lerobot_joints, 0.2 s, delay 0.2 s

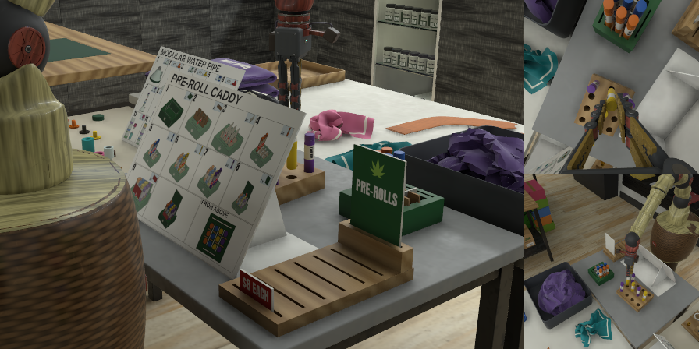R joints -28 32 22 77 0 48 -108, 621 310 182, 0 0 -100, -71 -71 0, 20. Torso joints 330. Base. Camera -61 -1024 598, 39 85 -35, 91 -42 0
{"j1.pos": -27.6, "j2.pos": 32.0, "j3.pos": 22.2, "j4.pos": 77.5, "j5.pos": 0.1, "j6.pos": 48.0, "j7.pos": -107.6, "grip.pos": 15, "t1.pos": 330.1, "forward.pos": 0.0, "left.pos": 0.0, "turn_left.pos": 0.0}

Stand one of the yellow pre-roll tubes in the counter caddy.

{"j1.pos": -27.5, "j2.pos": 31.2, "j3.pos": 21.4, "j4.pos": 77.3, "j5.pos": 0.1, "j6.pos": 50.0, "j7.pos": -107.7, "grip.pos": 11, "t1.pos": 330.0, "forward.pos": 0.0, "left.pos": 0.0, "turn_left.pos": 0.0}
